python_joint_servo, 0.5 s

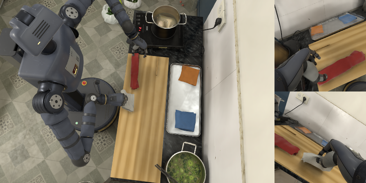R joints 32 46 -89 139 -32 -81 92, 380 -83 848, 44 18 -88, 89 6 46, 0, tips 14 37 125, 16 52 126, 6 45 63, -10 43 56, -22 41 51. L joints 56 73 -81 124 50 -45 69, 439 227 848, -13 -34 -93, -99 1 13, 39, tips 15 -10 124, 15 -84 125, 6 -44 74, -10 -40 66, -21 -39 60. Torso joints 681. Base. Camera 473 -404 2007, -2 31 -95, 100 9 1
right.servo_j([0.551, 0.808, -1.555, 2.420, -0.554, -1.418, 1.602])
right.gripper.move(0.000)
right.move_thumb(0.014, 0.037, 0.125)
right.move_index(0.016, 0.052, 0.126)
right.move_middle(0.006, 0.045, 0.063)
right.move_ring(-0.010, 0.043, 0.056)
right.move_little(-0.022, 0.041, 0.051)
left.servo_j([0.983, 1.281, -1.421, 2.172, 0.871, -0.793, 1.211])
left.gripper.move(0.039)
left.move_thumb(0.015, -0.010, 0.124)
left.move_index(0.015, -0.084, 0.125)
left.move_middle(0.006, -0.044, 0.074)
left.move_ring(-0.010, -0.040, 0.066)
left.move_little(-0.021, -0.039, 0.060)
torso.move(0.681)
base.move(0.000, 0.000, 0.000)

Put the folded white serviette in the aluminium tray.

right.servo_j([0.731, 0.792, -1.366, 2.457, -0.006, -1.469, 1.488])
right.move_thumb(0.016, 0.048, 0.121)
right.move_index(0.018, 0.041, 0.122)
right.move_middle(0.006, 0.044, 0.063)
right.move_ring(-0.010, 0.042, 0.056)
right.move_little(-0.021, 0.041, 0.052)
left.servo_j([0.981, 1.281, -1.422, 2.171, 0.869, -0.792, 1.212])
torso.move(0.682)
